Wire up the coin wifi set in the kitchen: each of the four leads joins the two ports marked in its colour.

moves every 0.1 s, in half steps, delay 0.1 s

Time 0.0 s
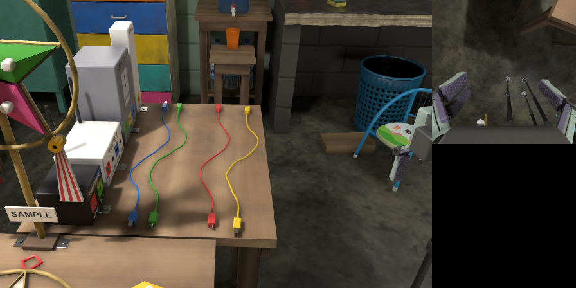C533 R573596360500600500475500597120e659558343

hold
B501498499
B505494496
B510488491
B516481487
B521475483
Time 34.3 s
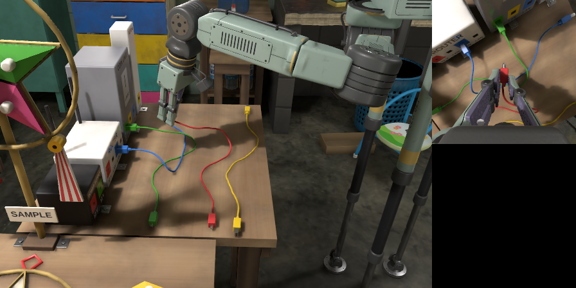C533 R469615462477596513550500587014e565570418

R448524412498454500500e483504506
R452532419499458502500e479506507
R455542426498462500500e477514508
R462550437498472500500e477524506
R469550450498480500500e479526505
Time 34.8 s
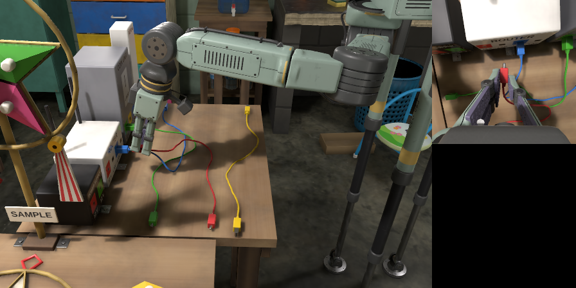C533 R456623439474596503512501599014e560571420

R483534471e488516503
R494512491499496502500e498504500
R499500502
hold
hold
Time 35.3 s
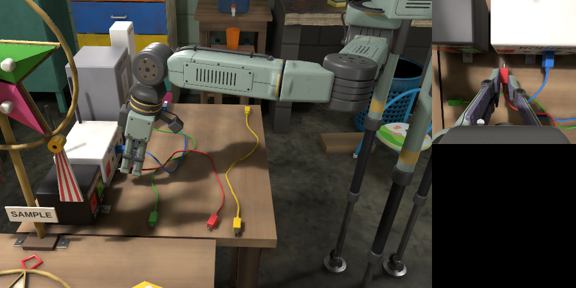C533 R451629432473596499503501600014e557574420

hold
R488502501502502500500
R478502501504502499500
R474502502
R480500501
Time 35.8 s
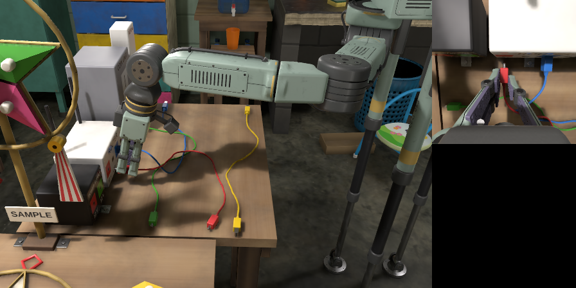C533 R448630432474596501504499600014e555575422

R482498502
R485498499
R490500500
hold
hold
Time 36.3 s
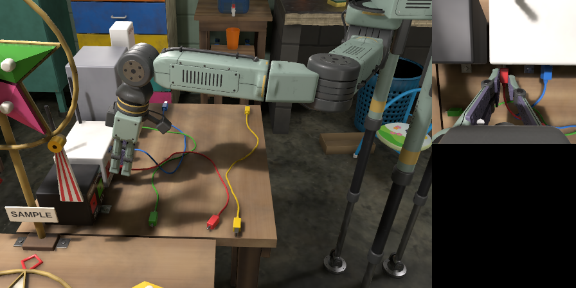C533 R445630433474597501504500600014e551576424

R488500501501500504500
R480502501
R476502502499500506500
R473502500500500508500
R478502501500500508500
hold
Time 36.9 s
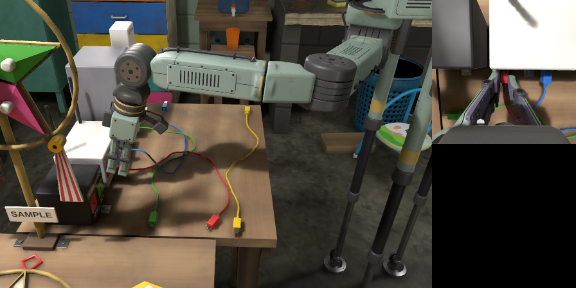C533 R443630433474596502504499600014e549577425

hold
R480502501
R488502501499500504500e502496500
R496500501499500502500e506490499
R498500500
hold
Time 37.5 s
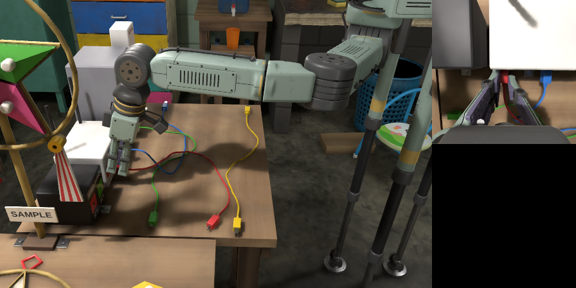C533 R443630433474596502504499600014e550576424

hold
R498500500500500500500
R500500502500500500515
hold
hold
hold
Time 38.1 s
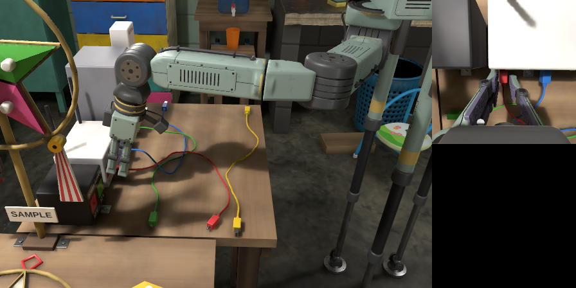C533 R444630433473596501504500600024e550575424

hold
hold
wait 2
R508478498500492500500
R516454498500484500500
R523444492500472500500
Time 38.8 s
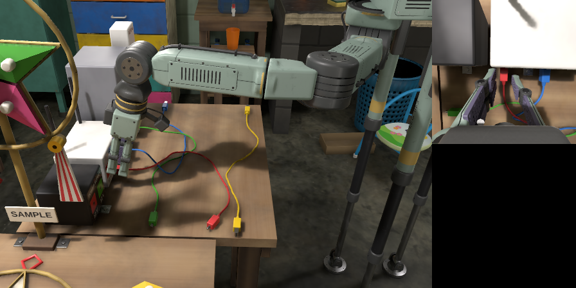C533 R445627433473596500500500600029e550575424

R529454483502462500500
R531468474502452500500e525464494
R534478469500444500500
R533488467500442500500
R530494464500440500500
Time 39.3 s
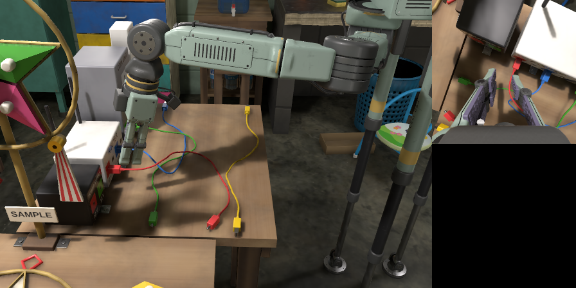C533 R452617427475596490461499592029e557566423

R527500460500438498500e509480502
R525504461500440498500e503482503
R525510457500438500500e502490501
R525514457500440500500e502494501
R523518459500440500500
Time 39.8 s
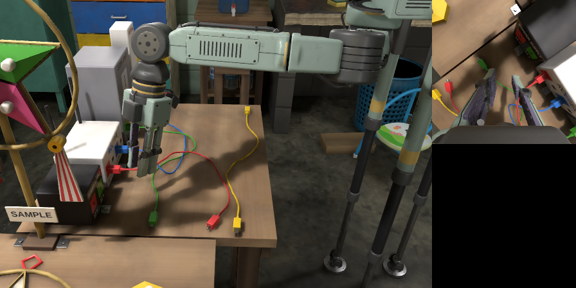C533 R459619417484596479418499558029e559562422

R522522462500442500500
R518530465500446500500
R517536467500452500500
R514536472500464500500
R511532477500476500500e496510499
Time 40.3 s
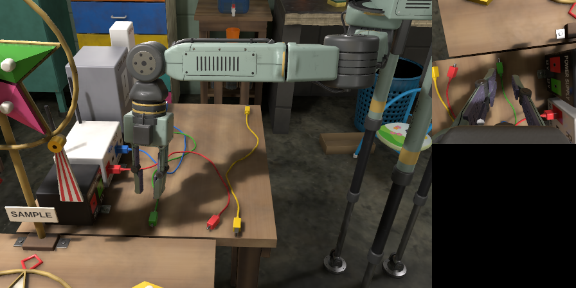C533 R464626407496596474401499513029e558564422

R507518488500488500500
hold
hold
hold
R500530500500498498500
R500556500
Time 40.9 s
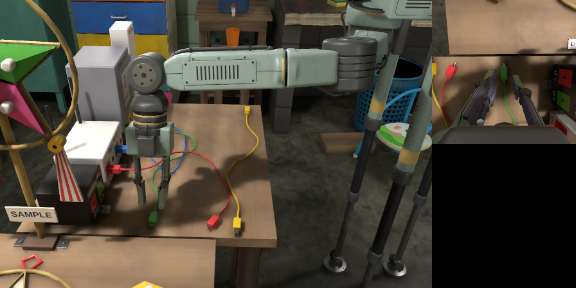C533 R466629405498596474400499506029e557566422

R500552500
R500524500
hold
hold
hold
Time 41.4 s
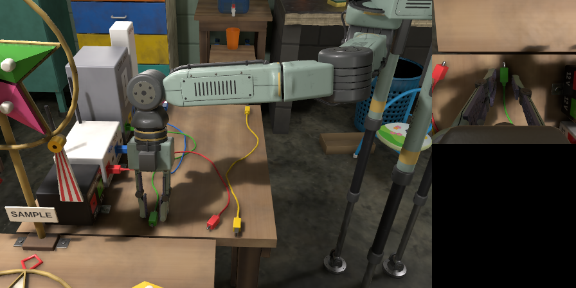C533 R466638405499596474400500505029e556571422

R500500500500500500471
hold
hold
hold
hold
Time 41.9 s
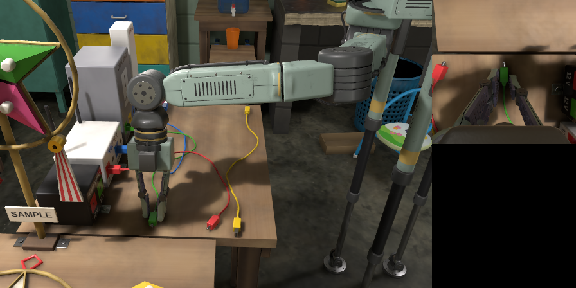C533 R466638405499596474400500505015e556571422

hold
hold
hold
hold
hold
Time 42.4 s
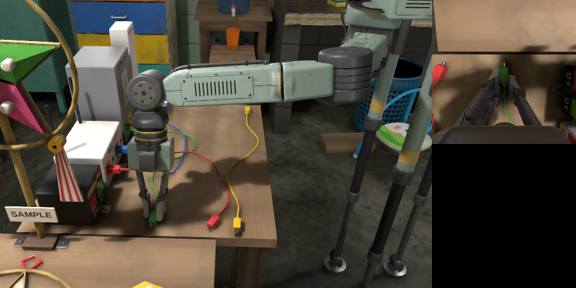C533 R466638405499596474400500505014e556571422

R500482500500508500500
R500464500500516500500e510478500
R497454503500528500500e512474499
R492456508500538500500e514478499
R488458511500548500500e514484497
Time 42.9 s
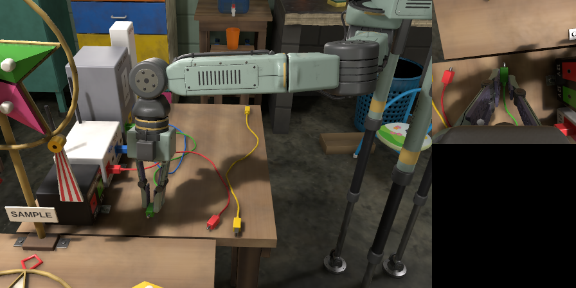C533 R465631405495596474402500520014e558567421

R486460512500556500500e517486496
R484464512500560500500e516490496
R481468515500560500500e512496497
R481474515500560500500e507502496
R479482515500560500500e505506497
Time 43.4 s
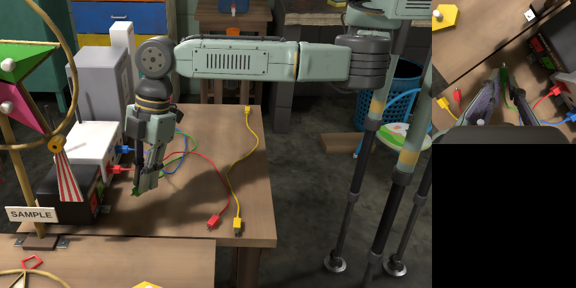C533 R461621409483596480424500565014e562564421

R479498515500560500500e501516496
R477510516500560500500e497524497
R477522514500560500500e495528497
R479526513500560500500e491530498
R479530513500556500500e487534499
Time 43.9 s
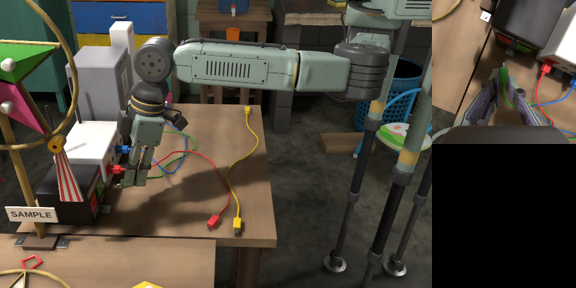C533 R455622413475596492469500595014e561568420

R481532513500548500500e486530501
R482530511500536502500
R486524510500526502500
R491512504500514500500
hold
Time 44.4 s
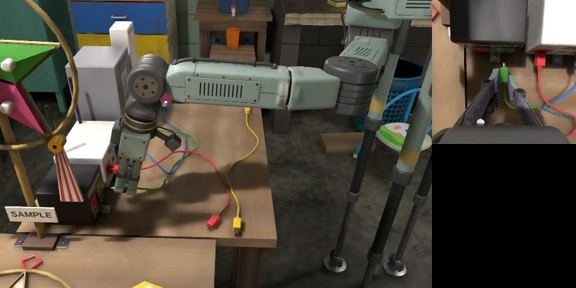C533 R451630416473596501503499600014e558576420

hold
hold
R490500500498500500500
R478500501499502502500
R474500504
R480500501
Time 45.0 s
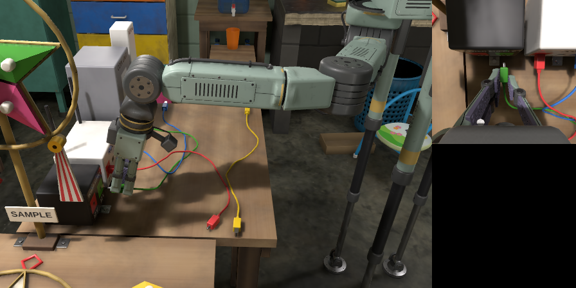C533 R448630416473596501505500600014e555576421

R484500500
R485500499
hold
hold
R496500501
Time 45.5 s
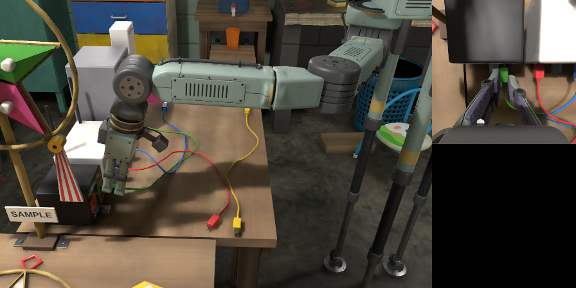C533 R445630416473596501505500600014e551577423

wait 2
R488500501
R480500501501500504500
R475502500500500508500
R471502501
R476502502
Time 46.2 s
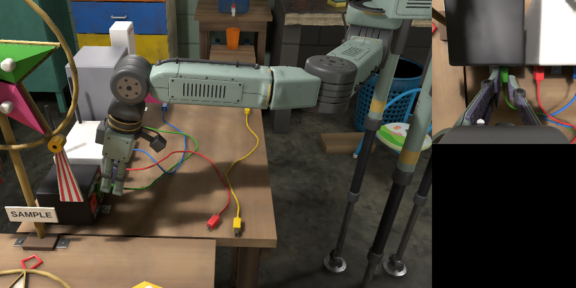C533 R443630416472596502505500600014e550577424

R480502501500500508500
R480502501
R482502500
R488500501499500504500
R496500501499500502500e500490498
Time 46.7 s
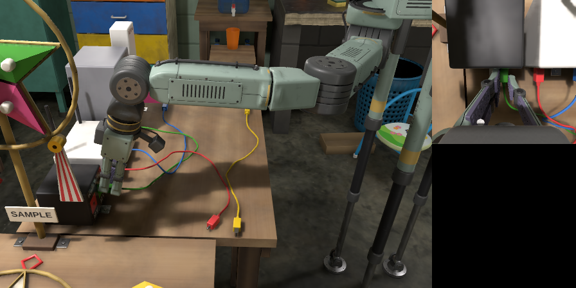C533 R443630416472596502505499600014e549578424

R498500500498500500500
hold
hold
R500500500
R502500500500500500515
hold
